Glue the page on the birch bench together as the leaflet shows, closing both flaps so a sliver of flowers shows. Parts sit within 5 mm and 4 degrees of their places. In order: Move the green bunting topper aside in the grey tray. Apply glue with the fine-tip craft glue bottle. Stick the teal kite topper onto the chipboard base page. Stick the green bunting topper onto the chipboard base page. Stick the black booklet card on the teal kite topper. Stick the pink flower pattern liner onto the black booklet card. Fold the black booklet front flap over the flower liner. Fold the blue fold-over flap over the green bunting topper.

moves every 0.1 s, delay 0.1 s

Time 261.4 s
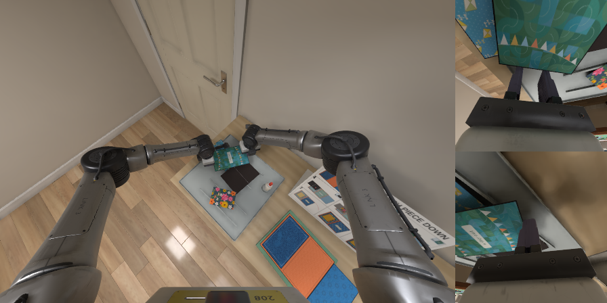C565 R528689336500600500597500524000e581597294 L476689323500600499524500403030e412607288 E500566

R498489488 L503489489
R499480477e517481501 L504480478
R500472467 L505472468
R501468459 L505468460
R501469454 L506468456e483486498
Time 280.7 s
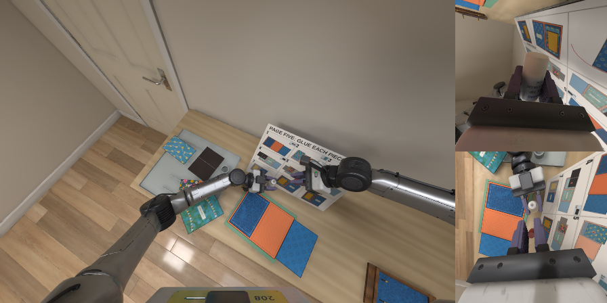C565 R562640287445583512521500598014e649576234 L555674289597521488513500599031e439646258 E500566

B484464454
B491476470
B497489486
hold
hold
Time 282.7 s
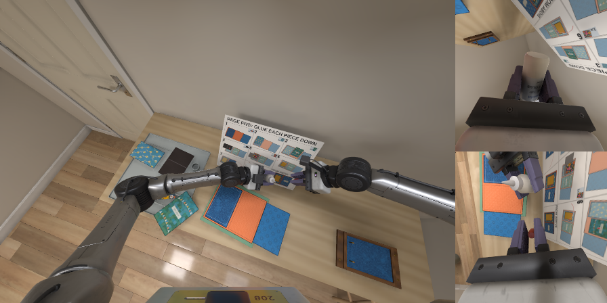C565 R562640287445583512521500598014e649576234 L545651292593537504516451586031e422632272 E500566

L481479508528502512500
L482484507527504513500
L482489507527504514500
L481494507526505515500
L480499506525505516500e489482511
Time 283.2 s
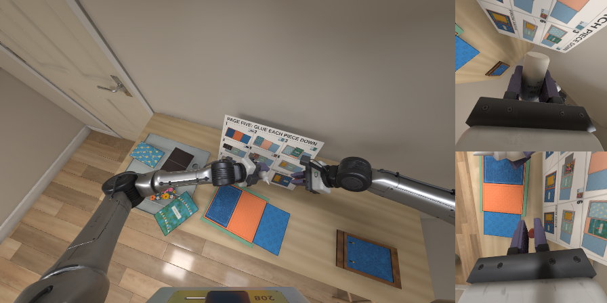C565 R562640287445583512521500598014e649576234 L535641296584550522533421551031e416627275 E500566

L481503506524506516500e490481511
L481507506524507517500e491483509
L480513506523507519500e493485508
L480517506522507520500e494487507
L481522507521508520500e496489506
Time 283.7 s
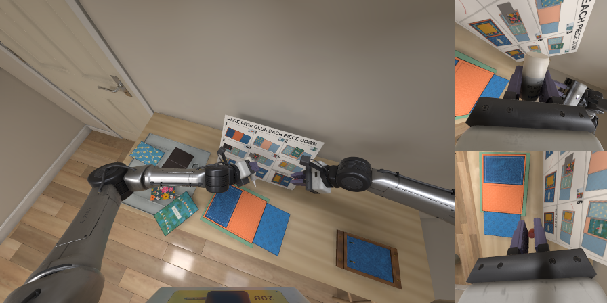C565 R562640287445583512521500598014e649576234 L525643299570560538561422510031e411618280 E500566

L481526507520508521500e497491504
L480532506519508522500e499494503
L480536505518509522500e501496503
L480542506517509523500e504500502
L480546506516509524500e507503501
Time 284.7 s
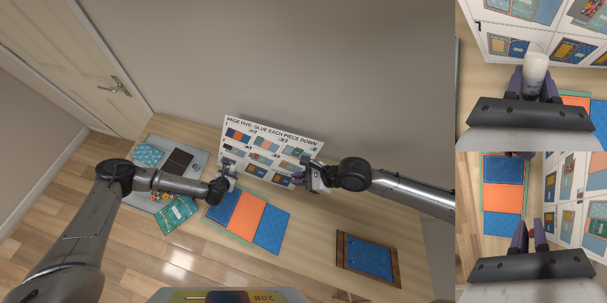C565 R562640287445583512521500598014e649576234 L505681305536569563589495455031e414617282 E500566

L499503500501500501500
hold
hold
L500508500
L499517500
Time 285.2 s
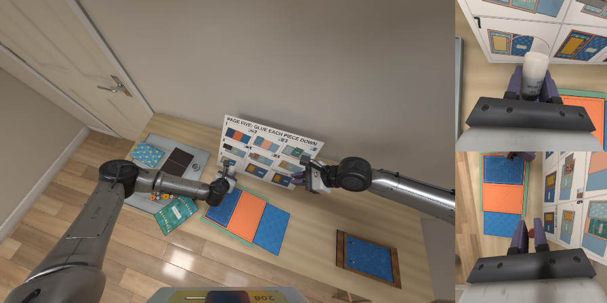C565 R562640287445583512521500598014e649576234 L505684305534569564588500453031e415618282 E500566

L499519499e504508496
L500514499
L500507500
hold
L501498499
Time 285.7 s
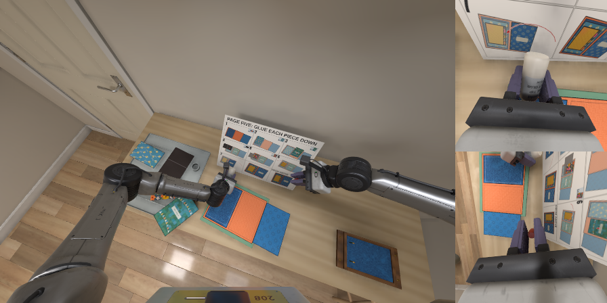C565 R562640287445583512521500598014e649576234 L504691305534569564589500453031e416621280 E500566

L504496498
L516495493
L528497486e524507502
L536499482
L533502484
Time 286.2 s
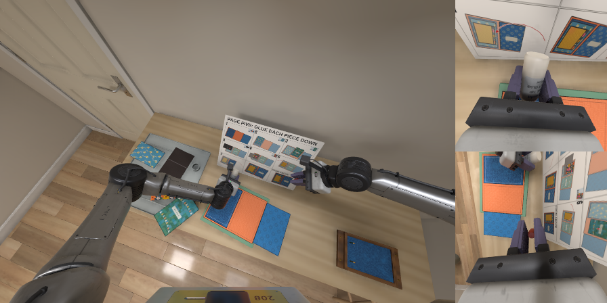C565 R562640287445583512521500598014e649576234 L510689302534569564589500453031e421623280 E500566

L520504490
L508504496
L501502500
hold
L500498500
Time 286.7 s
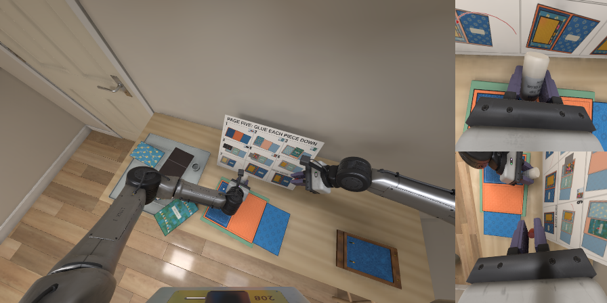C565 R562640287445583512521500598014e649576234 L520691297534569564589500453031e430627279 E500566

L503496499
L513495496e512499502
L524496492e523502501
L529499489e528506498
L527503490e525508495
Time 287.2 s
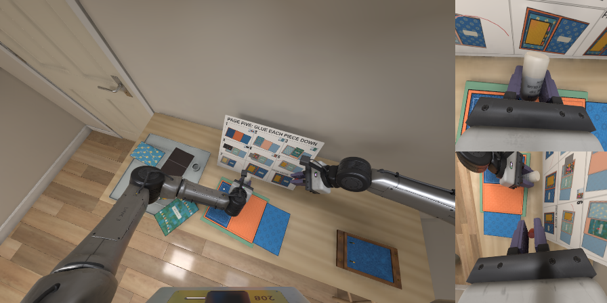C565 R562640287445583512521500598014e649576234 L525689296534569564588500453031e434627279 E500566

L516504494e517505496
L506504497
hold
hold
L500498500
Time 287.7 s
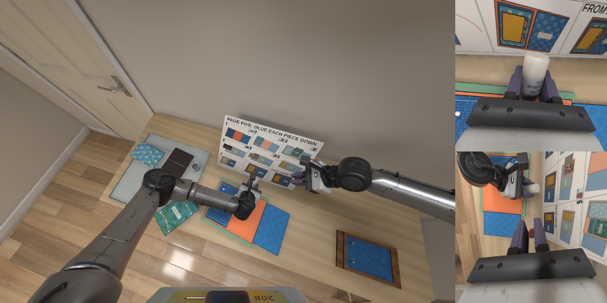C565 R562640287445583512521500598014e649576234 L532691293534569564589500454031e441630278 E500566

L502496500
L510495496
L519496491
L529498485
L534499483e533506492
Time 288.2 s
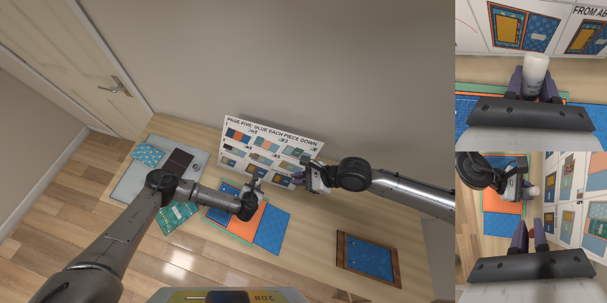C565 R562640287445583512521500598014e649576234 L536689291534569564589500453031e445630277 E500566

L531501484e531504492
L523503489
L512504494
L504504497
L500502500
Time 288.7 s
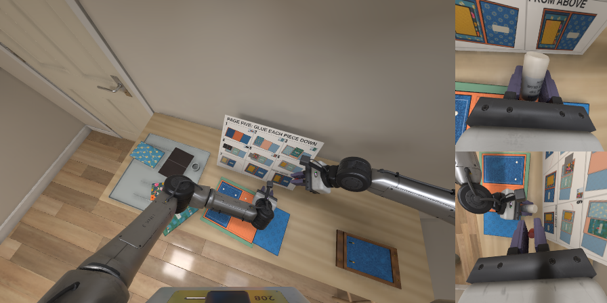C565 R562640287445583512521500598014e649576234 L549690285533569564589500454031e458633273 E500566

hold
L500498500
L498496498
L490495493
L481496488
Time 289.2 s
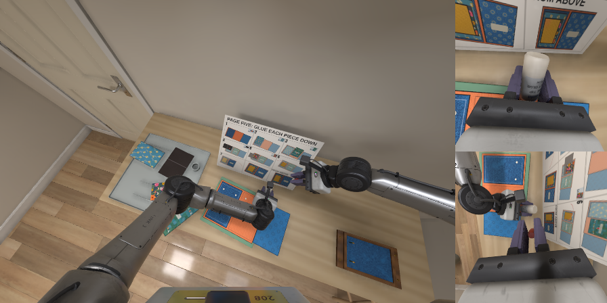C565 R562640287445583512521500598014e649576234 L549690284534569564588500453031e457633273 E500566

L473498481e477503501
L469500478e475503500
L472502480
L478504485
L488505491
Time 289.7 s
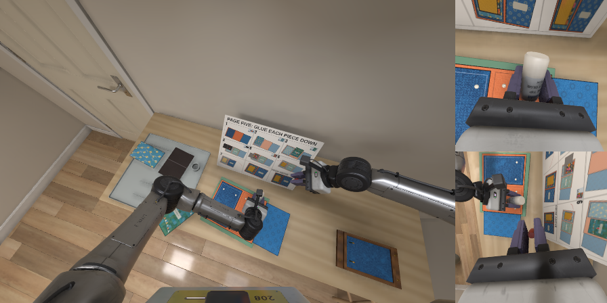C565 R562640287445583512521500598014e649576234 L536689275534569564588500453031e446635273 E500566

L496504496
L500502500
hold
L500497501
L500494500
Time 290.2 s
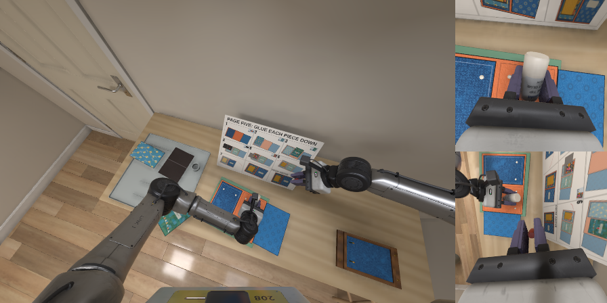C565 R562640287445583512521500598014e649576234 L533691273534569564589500453031e444636271 E500566

L500495500
L500498500
hold
hold
L500500494
L500500485e504503497
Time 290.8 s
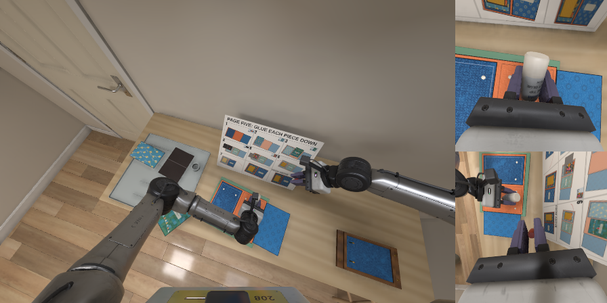C565 R562640287445583512521500598014e649576234 L533689273534569564589500453031e443636272 E500566

L501500471e507508491
L502500463e509512486
L502501460e509514482
L502502465e509512484
L501504479
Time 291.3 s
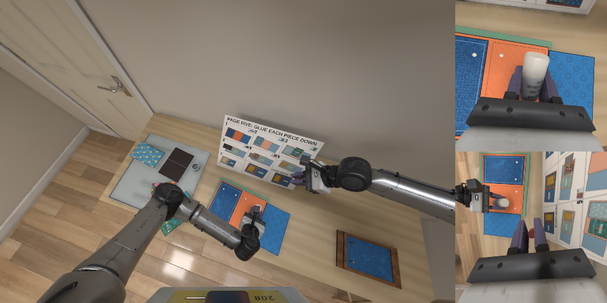C565 R562640287445583512521500598014e649576234 L533689259534569564589500453031e447640266 E500566

L500505492
L500503499
hold
L500498500
L498496501
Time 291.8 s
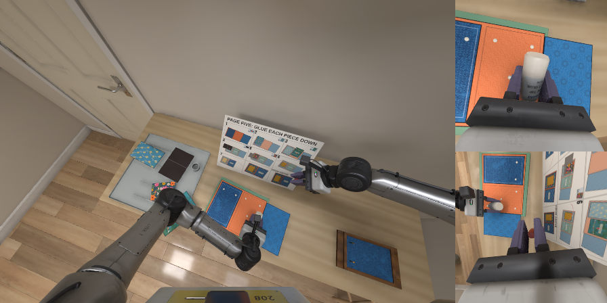C565 R562640287445583512521500598014e649576234 L533691253534569564589500454031e448642263 E500566

L490495505
L481496510
L471498515e472491512
L467500517e468489513
L470502515e470490510
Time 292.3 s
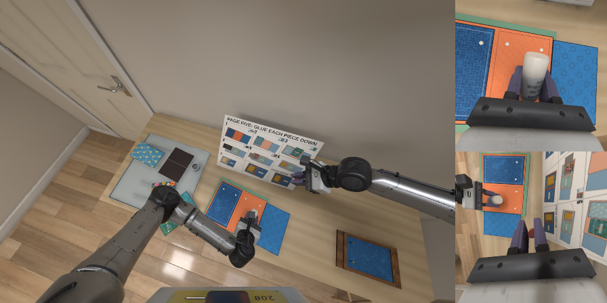C565 R562640287445583512521500598014e649576234 L526689257534569564589500453031e441640266 E500566

L477503511e477493506
L487504506
L495504503
hold
hold
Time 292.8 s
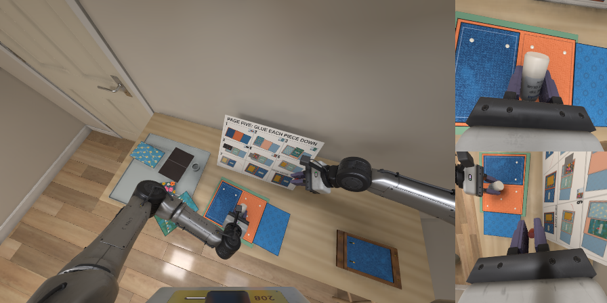C565 R562640287445583512521500598014e649576234 L516691262534569564589500453031e431637269 E500566

L500498500
L498496501
L489495507
L479496513
L474500517e475486508
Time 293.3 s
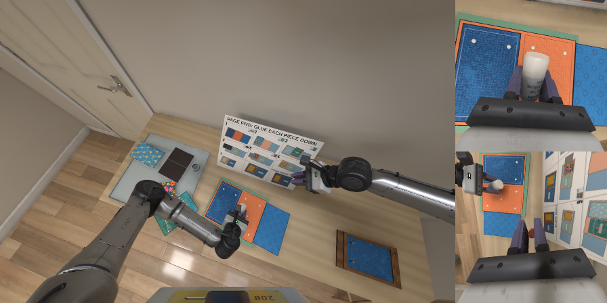C565 R562640287445583512521500598014e649576234 L515689263534569564589500453031e429636270 E500566

L476502516e478486507
L486504510
L494504504
L499503500
hold
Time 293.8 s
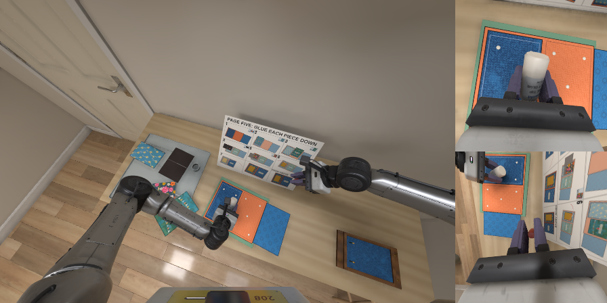C565 R562640287445583512521500598014e649576234 L505691269534569564588500453031e420632272 E500566

L499498500
L496496502
L484495508
L472497514e473485505
L465499517e468481504
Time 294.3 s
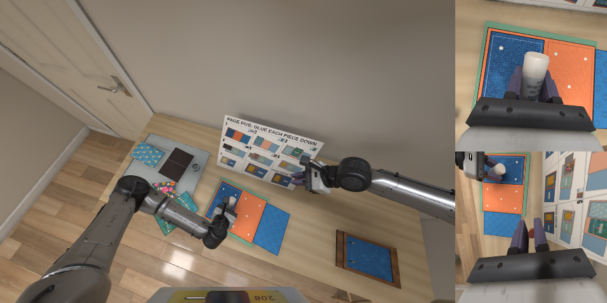C565 R562640287445583512521500598014e649576234 L503690270534569564589500454031e417630272 E500566

L467502517e470483501
L479504510
L492505504
hold
hold
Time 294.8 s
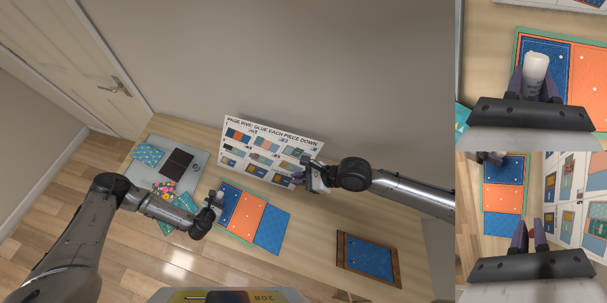C565 R562640287445583512521500598014e649576234 L490691276534569564588500453031e405624273 E500566

L500498501
L503496503
L515495511
L528496520e524499513
L534499524e530499515
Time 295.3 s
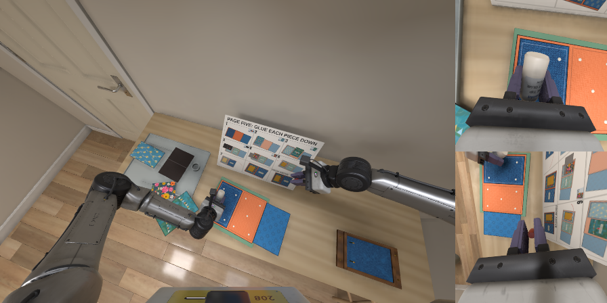C565 R562640287445583512521500598014e649576234 L492690278534569564588500453031e407624274 E500566

L531501522e528499512
L519503513
L508504506
hold
hold
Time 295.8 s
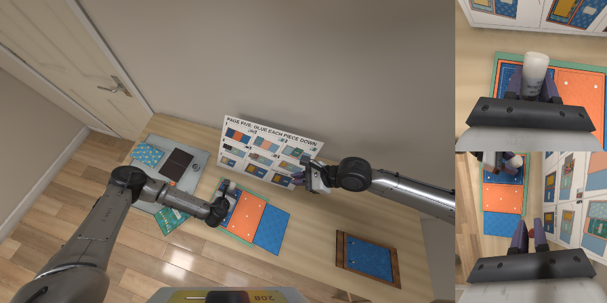C565 R562640287445583512521500598014e649576234 L505691287533569564589500454031e418624278 E500566

L500497500
L500494500
L500495500
hold
hold
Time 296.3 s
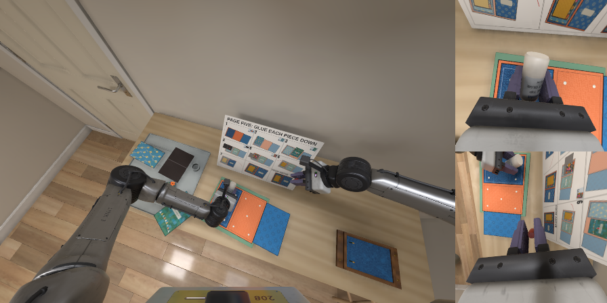C565 R562640287445583512521500598014e649576234 L505689287534569564588500453031e418624279 E500566

L499495500
L497490502
L490484507500499500500
L481481513500498500500e481482507
L468481522500497500500e471475506
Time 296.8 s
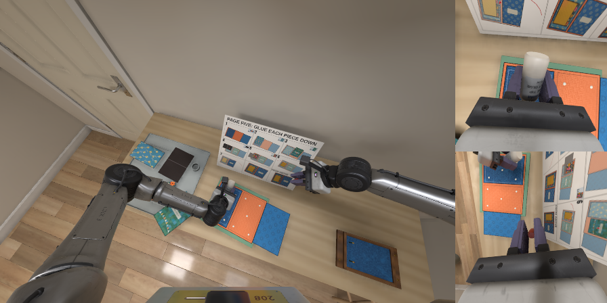C565 R562640287445583512521500598014e649576234 L502685289533569564589500454031e415622280 E500566

L458485529500496501500e462473501
L451488533500495501500e458472496
L449490534500495500500e459472493
L449492535500495500500e461472491
L448494535500495500500e464474489
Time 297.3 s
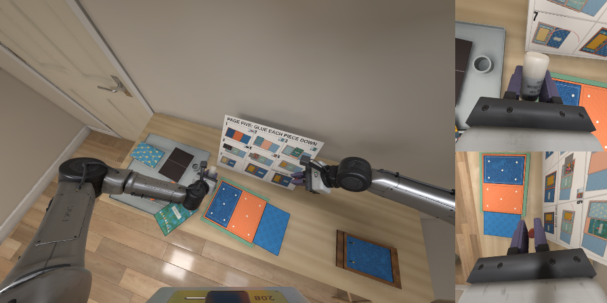C565 R562640287445583512521500598014e649576234 L479677304528570566592500461031e397608280 E500566

L448496535500495500500e467476487
L448497534500495500500e471477487
L448498534500495500500
L449499535500495500500
L448501535500495500500
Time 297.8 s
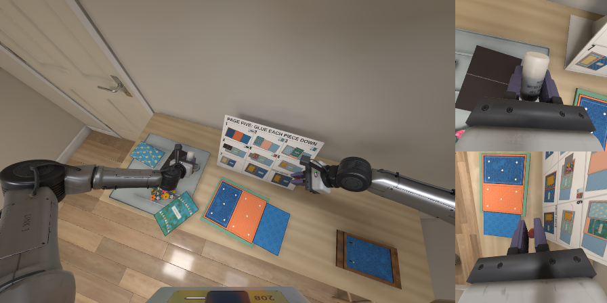C565 R562640287445583512521500598014e649576234 L452676322522570568595500470031e381596273 E500566

L448502535500495500500e487489491
L448505534500494500500e491490494
L449506534500494500500e494493496
L449507534500495500500e497497498
L449508534500495500500e500501500
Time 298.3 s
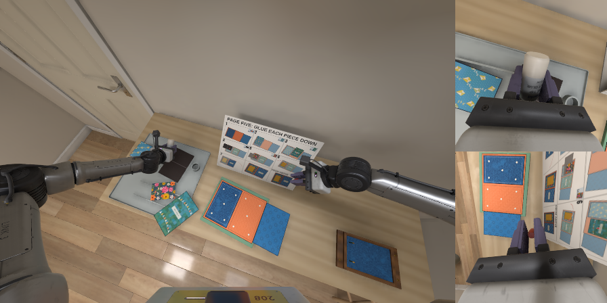C565 R562640287445583512521500598014e649576234 L426678341515570570598500479031e374590269 E500566

L451509533501495501500e503504502
L456510529501495501500
L467508522
L478505514500498500500
L490503506
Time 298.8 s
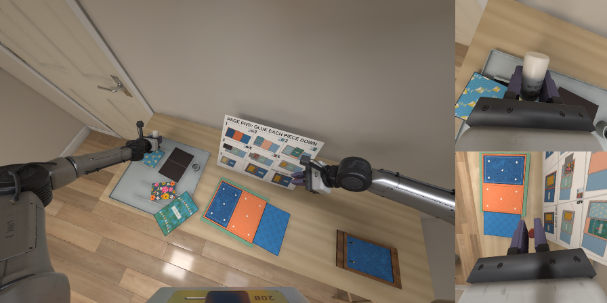C565 R562640287445583512521500598014e649576234 L404682355510569571599500486031e375592269 E500566

hold
hold
hold
L500509501
L501518501
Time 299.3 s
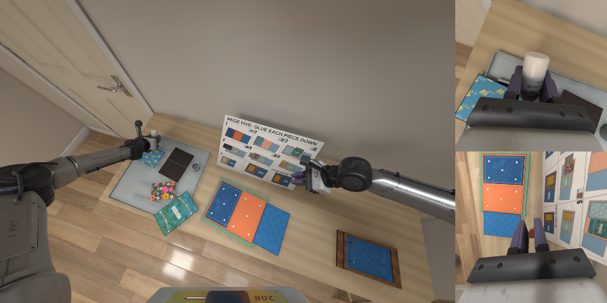C565 R562640287445583512521500598014e649576234 L402683356510569571599500486031e376593270 E500566

L501520500
L500514500
L499507500
hold
L499498500
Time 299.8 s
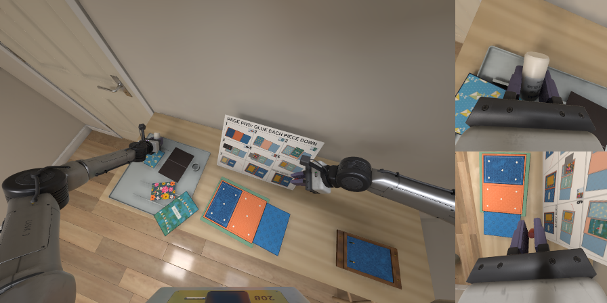C565 R562640287445583512521500598014e649576234 L402690356510569571599500486031e379600269 E500566

L497496500
L486495499
L475496498
L469499497
L472502498
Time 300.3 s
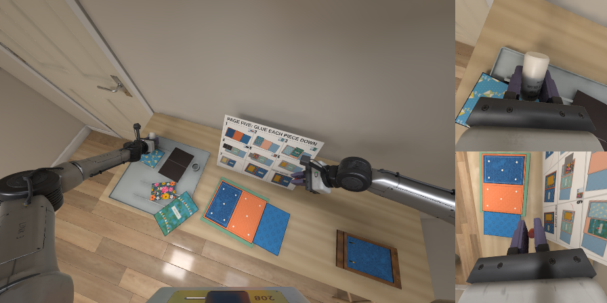C565 R562640287445583512521500598014e649576234 L395689356510569571599500486031e377599268 E500566

L483504499
L493504500
hold
hold
L500498500
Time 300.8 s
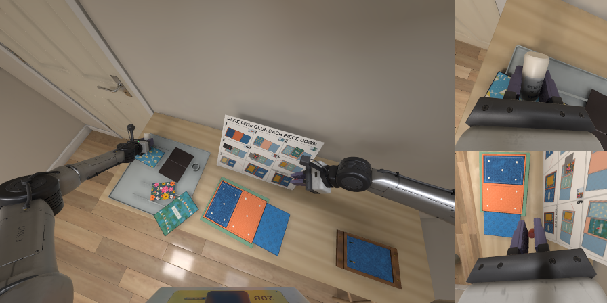C565 R562640287445583512521500598014e649576234 L389690356510569571599500486031e375601265 E500566

L497496500
L486495499
L475496498
L469499497
L472502498
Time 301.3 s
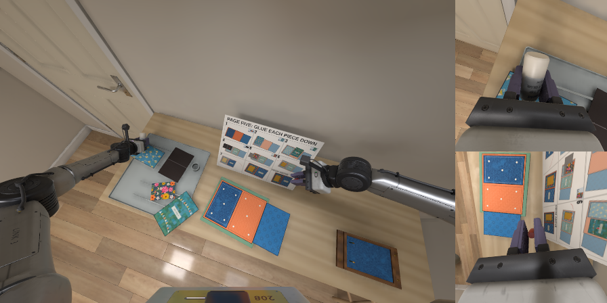C565 R562640287445583512521500598014e649576234 L382689355510569571599500486031e374600264 E500566

L483504499
L493504499
hold
hold
L501498501
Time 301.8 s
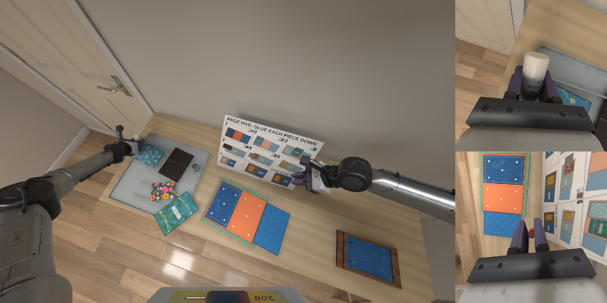C565 R562640287445583512521500598014e649576234 L376690355510569571599500486031e374602262 E500566

L502496503
L506495513
L511496523
L515499529
L514502527
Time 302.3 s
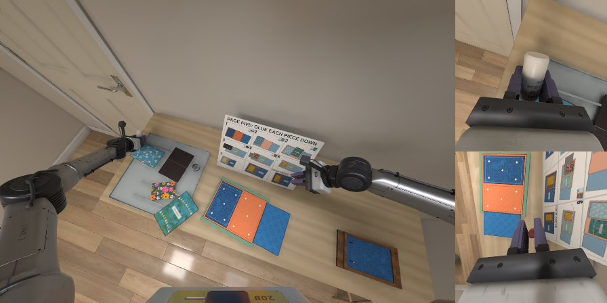C565 R562640287445583512521500598014e649576234 L379689361510569571599500486031e377602266 E500566

L509504516
L503504506
hold
hold
L501498499
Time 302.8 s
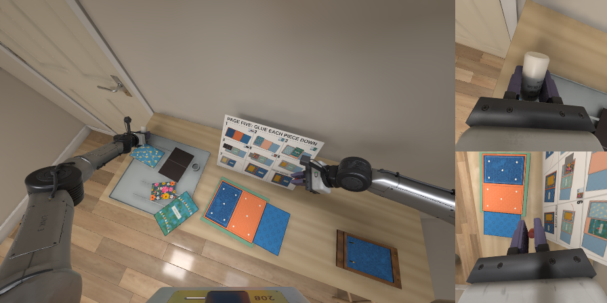C565 R562640287445583512521500598014e649576234 L382690367510569571599500486031e385604273 E500566

L502496496
L508495486
L515496475
L522498465
L525500460e476490478
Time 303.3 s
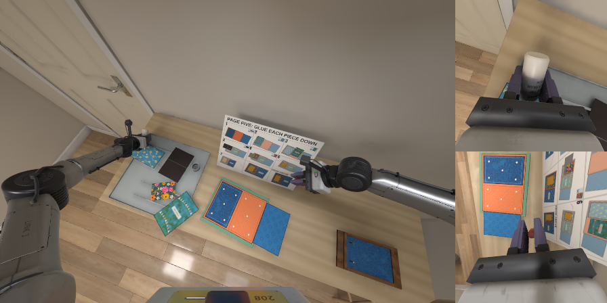C565 R562640287445583512521500598014e649576234 L387688359509569571599501487031e379600269 E500566

L524502463
L520503470
L512505482
L505505493
hold
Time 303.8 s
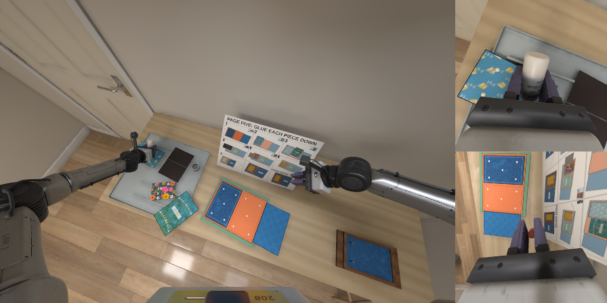C565 R562640287445583512521500598014e649576234 L396690344509569571599500486031e370598260 E500566

hold
L500497500
L500494500
L499494500
hold
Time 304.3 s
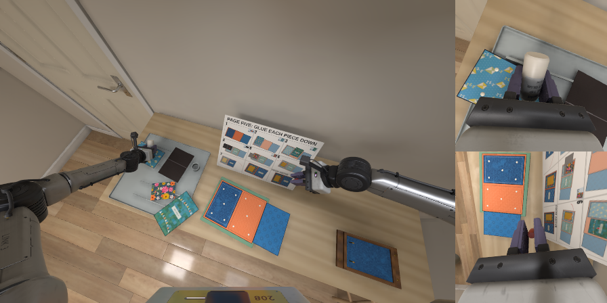C565 R562640287445583512521500598014e649576234 L396689345510569571599500486031e370598260 E500566

hold
hold
L501495500
L503490500500498500500
L511484499500494500500
L522483498500489500500e502487510
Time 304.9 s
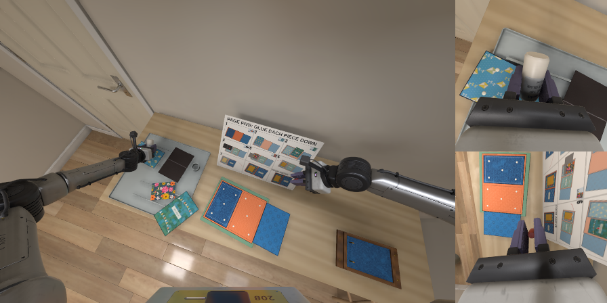C565 R562640287445583512521500598014e649576234 L397687344509569571599500487031e369596260 E500566

L535489496500483500500e510495516
L542497494500479500500e518507519
L537502494500482500500
L524504496500487500500
L510502499
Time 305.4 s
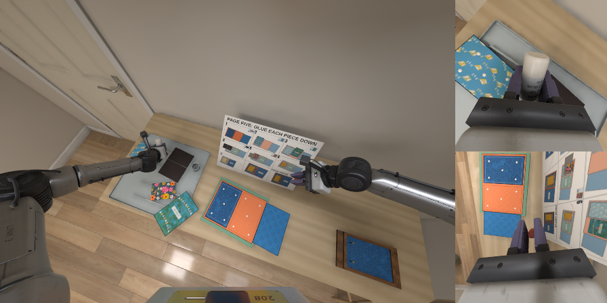C565 R562640287446583512521500598014e649576234 L413683342489569571599500515031e374596267 E500566

L503501500500498500500
L501500500
hold
L500501500
L499509500
